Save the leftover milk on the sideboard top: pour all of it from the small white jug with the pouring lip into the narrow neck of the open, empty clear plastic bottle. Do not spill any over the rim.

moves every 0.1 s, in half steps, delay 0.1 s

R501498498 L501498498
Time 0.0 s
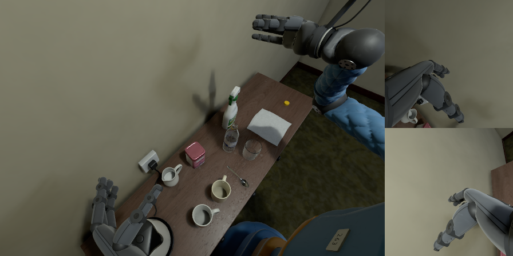C556 R539561369406499533530542586096t517487622i529606624m506607625r482607621e608617352 L465590276518502598596478483096t517513622i529394624m506393625r482393621e494657197

R498500495501498498500t500501500i500498501m500499500r500495500
R493502491502494494500t500509503i500495502m500497501
R486506486506490490500t500502501i500498501m500497500r500498500
R480512484508488486500t500508502i500498501m500498500r500499500
R475520482507486481500t500499500m500497500
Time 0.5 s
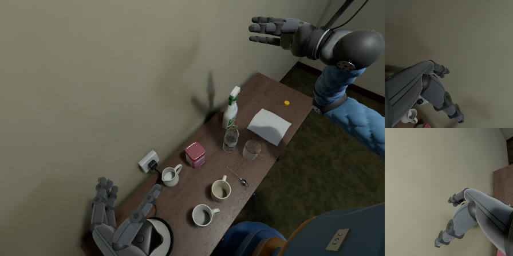C556 R536563368404504528528538588095t517492623i529602625m506604625r482603621e608618352 L465591276518502598596478483096t517513622i529394624m506393625r482393621e494657197

R468528477508482479500m500498500
R463536473510480478500
R461544472511478476500
R458552471512478475500e505510498
R456558470512478475500
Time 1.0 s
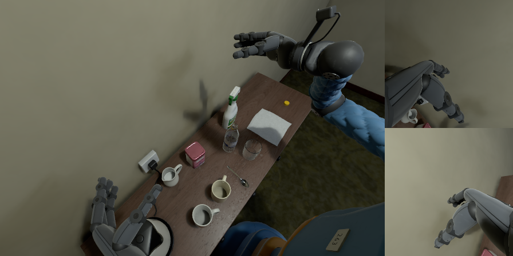C556 R526574361403522512518524595093t517491623i529601625m506602625r482602621e608620351 L465591276518502598596478483096t517513622i529394624m506393625r482393621e494657197

R456564468510478474500
R455570468509478476500
R453574467511478476500
R453578467511478476500e495518492
R455580468509480476500e494516493
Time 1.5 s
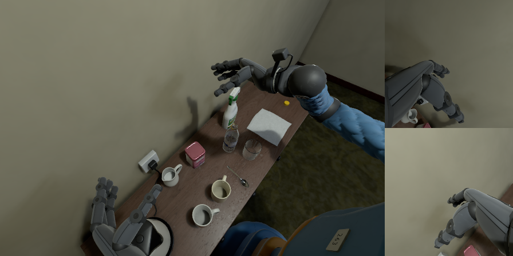C556 R513594352410544497502511599093t517491623i529601625m506602625r482602621e608625349 L465591276518502598596478483096t517513622i529394624m506393625r482393621e494657197

R456580470509480478500e489518489
R456582470510480478500e488520487
R458584469510482478500e486518486
R460584470508482479500e482518485
R459582472507482481500e480518484
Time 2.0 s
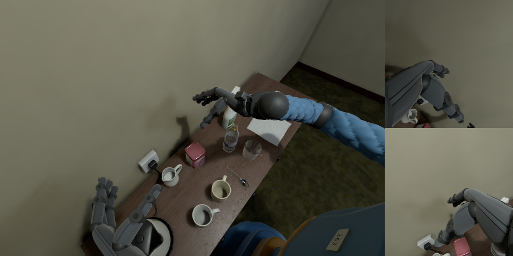C556 R501618343424563486485504599093t517491623i529601625m506602625r482602621e605629346 L465591276518502598596478483096t517513622i529394624m506393625r482393621e494657197

R459584472510484480500e477518482
R461586472510484480500e475516482 L503496499
R461588472509484482500e476516480
R461586474508484484500e472514478
R463586475507484481500
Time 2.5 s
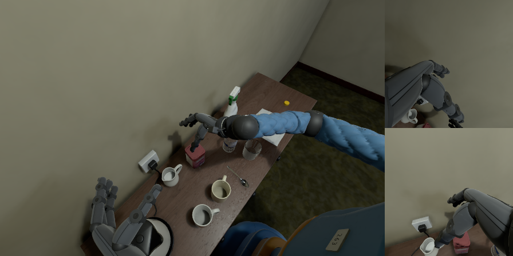C556 R490643336439577481470499595093t517491623i529601625m506602625r482602621e599634341 L465590276518502598596478483096t517513622i529394624m506393625r482393621e494657197

R465588474507484481500
R465588474508486484500
R466588476508486484500
R470580478508486484500e466504472
R475572482506488485500
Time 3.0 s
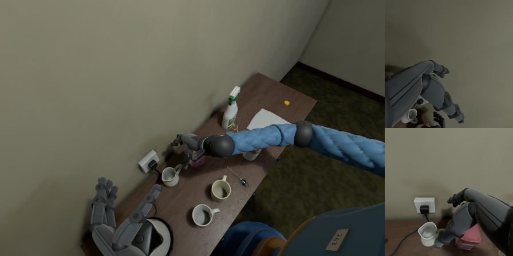C556 R480669329456587479456499590093t517491623i529601625m506602625r482602621e590638334 L465590276518502598596477483096t517513622i529394624m506393625r482393621e494657197

R480560486504490489500
R485552488505490491500
R490538492505492491500
R493526495502496494500
R497512497501498496500
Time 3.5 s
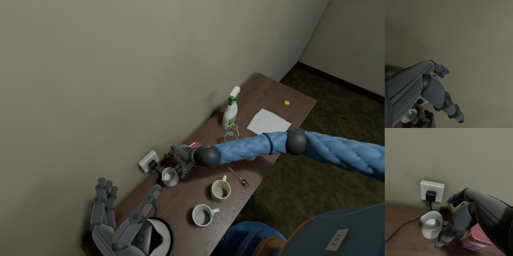C556 R475684326467592480448500585093t517491623i529601625m506602625r482602621e583639327 L465591276518502598596477483096t517513622i529394624m506393625r482393621e494657197

R501504498
hold
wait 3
R504496500
hold
R504496500
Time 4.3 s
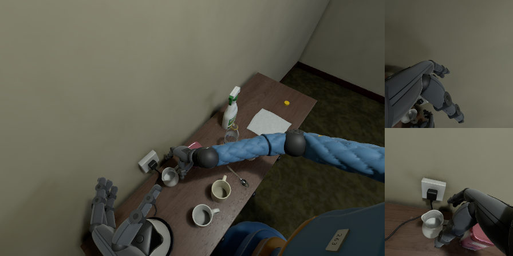C556 R475685325468593480447500585093t517491623i529601625m506602625r482602621e582639326 L465591276518502598596477483096t517513622i529394624m506393625r482393621e494657197

hold
hold
R497510497
R490524494t500501501m500501500
R485538490t500501500i500501500m500499500
R483544489t500499500m500501500r500499500
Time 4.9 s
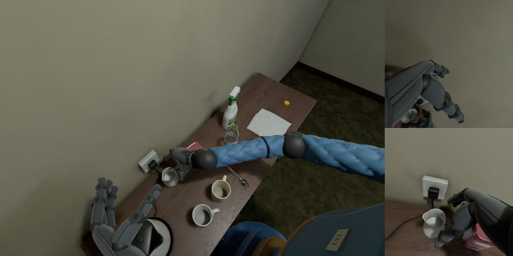C556 R473689325469593480447500585094t517491623i529601625m506602625r482602621e581640324 L465590276518502598596478483096t517513622i529394624m506393625r482393621e494657197

R483548487t500504501i500499500m500499500
R483548487t500501501i500499500e473500464
R485546490501500503500t500505502i500498501e472492468
R486538492t500499500i500500499m500499500e471488470
R492528493t500501500i500499500e474492473 L504498500
